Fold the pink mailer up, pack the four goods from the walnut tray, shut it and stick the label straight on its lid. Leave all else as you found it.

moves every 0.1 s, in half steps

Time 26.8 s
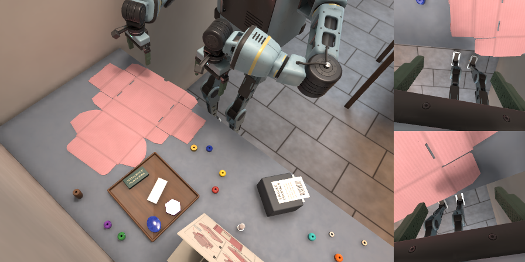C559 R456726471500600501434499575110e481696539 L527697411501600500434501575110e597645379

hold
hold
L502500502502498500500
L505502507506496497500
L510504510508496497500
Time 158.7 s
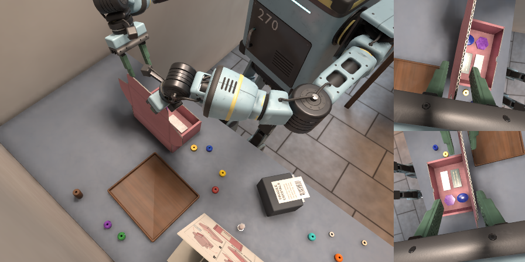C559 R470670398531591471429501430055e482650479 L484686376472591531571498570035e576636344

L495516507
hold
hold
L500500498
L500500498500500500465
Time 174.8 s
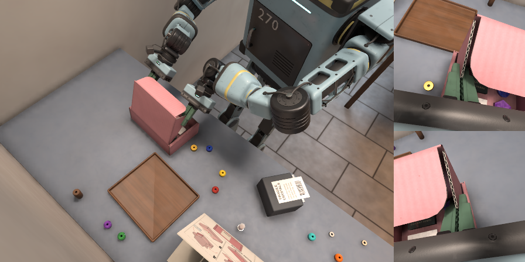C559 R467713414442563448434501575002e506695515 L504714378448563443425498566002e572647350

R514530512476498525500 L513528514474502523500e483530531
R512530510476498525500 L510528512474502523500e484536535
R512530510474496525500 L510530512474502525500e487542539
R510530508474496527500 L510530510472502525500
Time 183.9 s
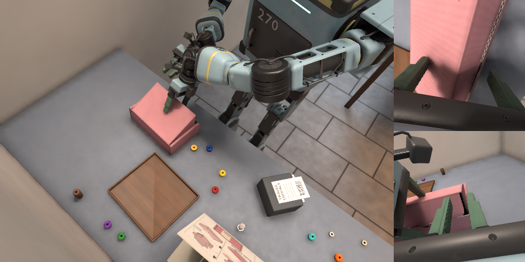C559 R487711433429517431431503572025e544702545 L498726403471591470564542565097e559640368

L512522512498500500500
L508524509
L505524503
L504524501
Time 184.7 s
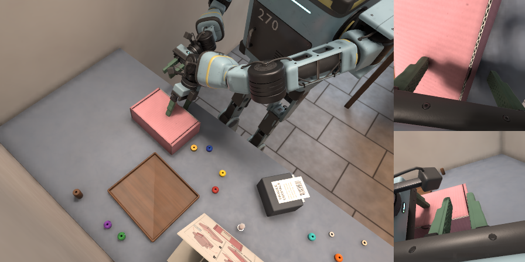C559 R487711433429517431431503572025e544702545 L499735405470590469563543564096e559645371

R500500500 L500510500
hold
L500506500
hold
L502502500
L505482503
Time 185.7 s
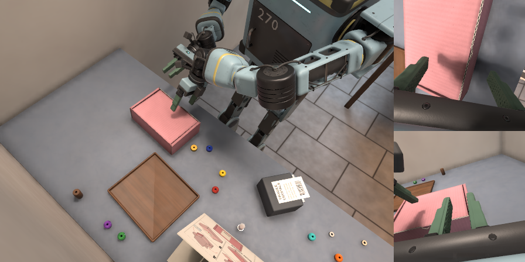C559 R487711433429517431431503572025e544702545 L506723404464591477567542562096e564638360

R499500496502500498500 L579484443526542522500
R495500481510502490500 L591494439527544524500e630492363
R487498464521504482500 L594490445525544526500e647500378
R477500441530502474500 L595488451523540526500e661508398
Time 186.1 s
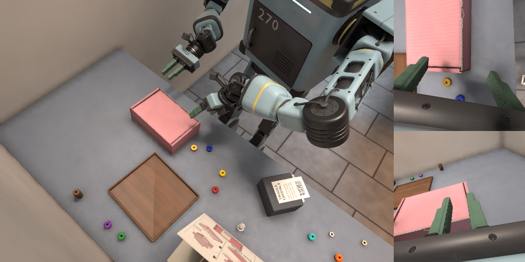C559 R486710429430526434432502573025e537702541 L525720392446584508576545547096e591635331

R472504424535500465500 L597490452521536525500
R471500414537498459500 L599484454517534527500
R475500415538498453500 L602484456515532528500
R481494426542496450500 L606482457513528528500
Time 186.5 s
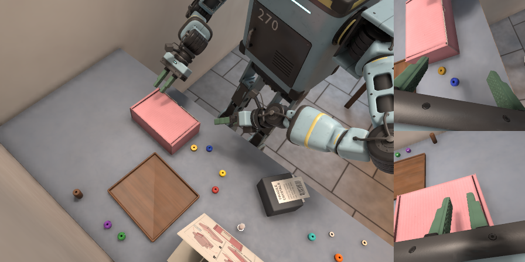C559 R479711411443562446432502574025e517703513 L546717383436569534577555533096e629638319

R487490439546494449500 L608482456509522529500
R491486451546494451500 L606484457505518530500
R492484457546494451500 L604486457503514530500
R496484464545494455500 L598490454501510528500
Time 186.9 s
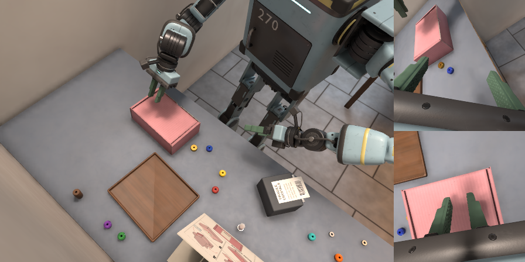C559 R477708401469590468430502572025e505692482 L567713375429553546568568526096e666638324

R499484470544496460500 L592494455498506525500
R498490476538496465500e473418415 L589498452494502523500e595490556
R498498480532496472500e475422439 L593502441492500526500e574480550
R496504491521498482500e485448462 L597508428488498526500e554474539
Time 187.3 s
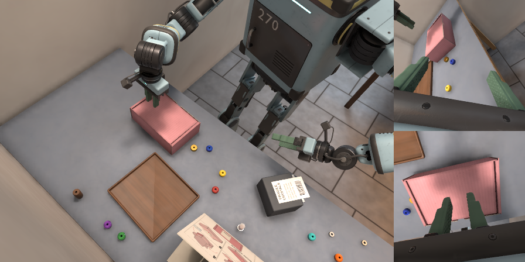C559 R477706394498600497428501569025e500675463 L587712365422540547555581522096e688636337

L590514421486494527500e531484525
L579522419486492527500e507492505
R498500500 L572526414486492525500e486504488
L565536409485492521500e467516473
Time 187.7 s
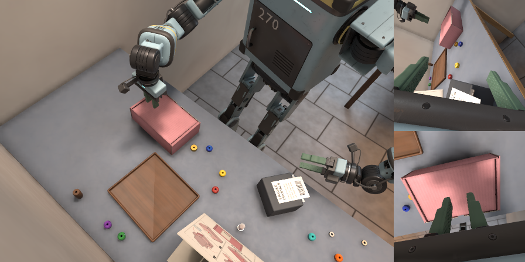C559 R477706393503600503427500569025e499672461 L609716345412527539534593514096e691633339

L556542405483492521500
L542538415485492519500
L523534435490494512500
L507524460493496507500
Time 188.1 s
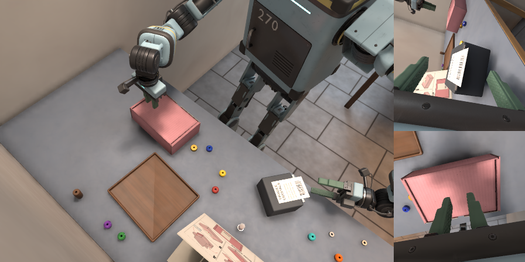C559 R477706393503600503427500569025e499672461 L619724329407519532522597506096e682641333

L499512484
hold
hold
hold
hold
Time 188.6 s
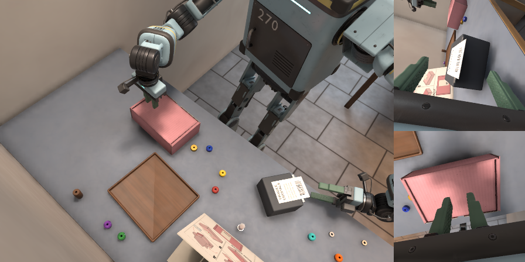C559 R477706393503600503427500569025e499672461 L619726325406518530520598504096e680643332

L500500500
L502500502
hold
hold
hold
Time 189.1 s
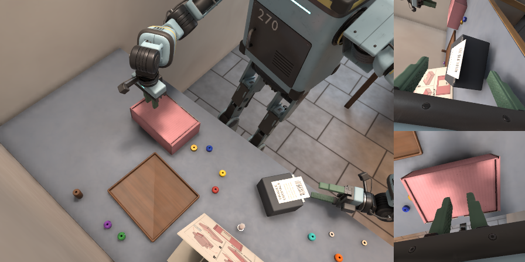C559 R477706393503600503427500569025e499672461 L619726325406518530520598504096e680643332

R500500500500500500505 L492502501500500500460
L485504505500500500460
L477504508500500500460
L471506509500500500460
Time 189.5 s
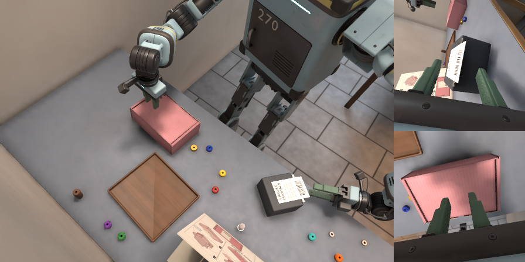C559 R477706393503600503427500569030e499672461 L616727327406518530520598504051e679643331

L467506510500500500467
L469506510
L475504508
L483504507
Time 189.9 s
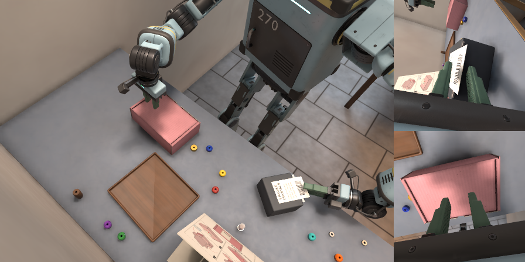C559 R477706393503600503427500569030e499672461 L610728328406518530520598504025e678645331

L491502504
L496500501
hold
hold
L500500500500500500475
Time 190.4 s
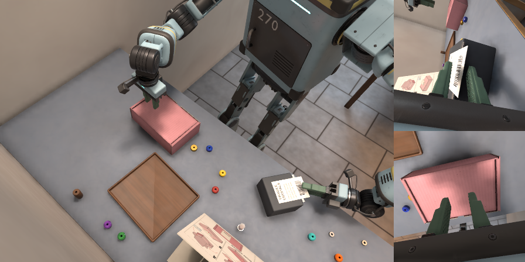C559 R477706393503600503427500569030e499672461 L609728329406518530520598504025e677645330

hold
hold
hold
hold
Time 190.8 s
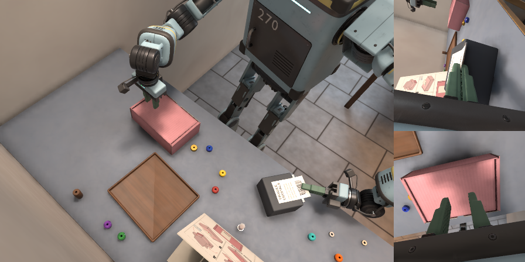C559 R477706393503600503427500569030e499672461 L609727329406517530519598504000e677645330

hold
hold
hold
L502506500
L502500500
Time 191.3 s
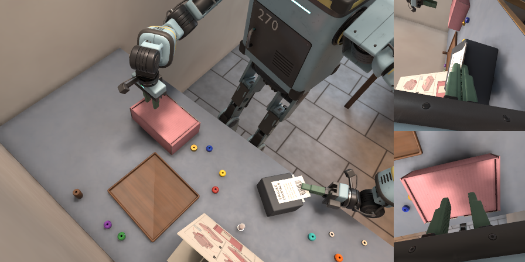C559 R477706393503600503427500569030e499672461 L609727329406517530519598505000e677645330

L504490499
L504476499
L506468499
L506464499
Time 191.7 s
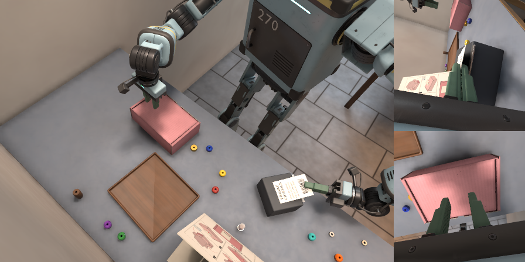C559 R477706393503600503427500569030e499672461 L609722329406518530520598504000e681641332

L504464499
L502462498
L502466500
L502480500
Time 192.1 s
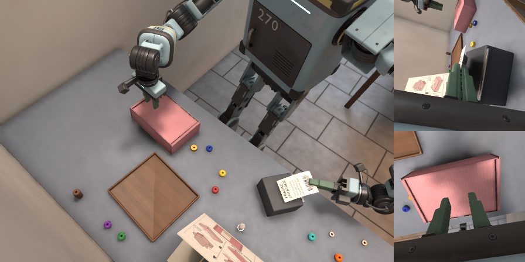C559 R477706393503600503427500569030e499672461 L610715328406518530520598504000e686636335

L502492500
hold
hold
L486494511502496502500
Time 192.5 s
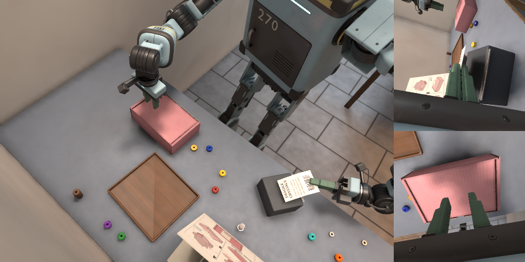C559 R477706393503600503427500569030e499672461 L610714328406518530520598504000e687635336

L468484524503492504500
L448478538503488506500
L433478548503486508500
L427478556504484509500
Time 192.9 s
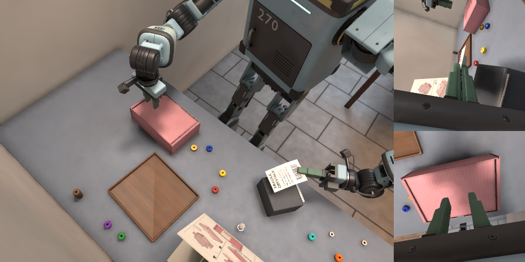C559 R477706393503600503427500569030e499672461 L599710336404513523516598508000e687635336

L425480556504484509500
L427484556503488508500
L427486556503490508500
L425486556505490507500
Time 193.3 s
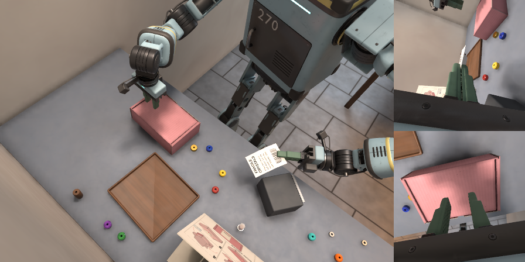C559 R477706393503600503427500569030e499672461 L583706348401507513508599512000e682640332

L425490556505490507500
L425492556505492507500
L425494556503492506500e429550478
L425496556503494506500e422552481
